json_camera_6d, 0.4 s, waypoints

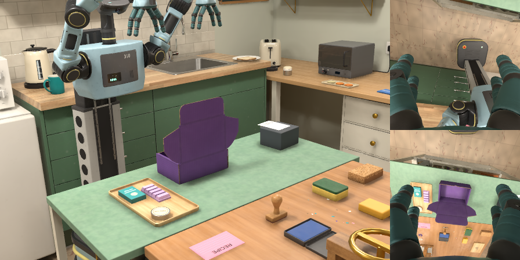R -176 -364 1644, 4 95 31, 70 -25 67, 112, tips 19 -66 131, 19 66 131, -19 66 131, -19 -66 131. L 49 -451 1922, 4 95 31, -70 25 -68, 112, tips 19 66 131, 19 -66 131, -19 -66 131, -19 66 131. Base. Camera 653, -4 -95 -31
{"right": {"position": [-0.176, -0.364, 1.644], "rotation": [-0.717, -0.188, 0.671, 0.696, -0.246, 0.675], "gripper": 0.112, "thumb": [0.019, -0.066, 0.131], "index": [0.019, 0.066, 0.131], "middle": [-0.019, 0.066, 0.131], "ring": [-0.019, -0.066, 0.131]}, "left": {"position": [0.049, -0.451, 1.922], "rotation": [0.717, 0.189, -0.670, -0.696, 0.245, -0.675], "gripper": 0.112, "thumb": [0.019, 0.066, 0.131], "index": [0.019, -0.066, 0.131], "middle": [-0.019, -0.066, 0.131], "ring": [-0.019, 0.066, 0.131]}, "base": [0.000, 0.000, 0.000]}

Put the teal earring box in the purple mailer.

{"right": {"position": [-0.175, -0.359, 1.638], "rotation": [-0.717, -0.193, 0.669, 0.696, -0.250, 0.673], "gripper": 0.112, "thumb": [0.019, -0.066, 0.131], "index": [0.019, 0.066, 0.131], "middle": [-0.019, 0.066, 0.131], "ring": [-0.019, -0.066, 0.131]}, "left": {"position": [0.050, -0.448, 1.915], "rotation": [0.718, 0.194, -0.669, -0.696, 0.249, -0.674], "gripper": 0.112, "thumb": [0.019, 0.066, 0.131], "index": [0.019, -0.066, 0.131], "middle": [-0.019, -0.066, 0.131], "ring": [-0.019, 0.066, 0.131]}, "base": [0.064, -0.050, 0.024]}
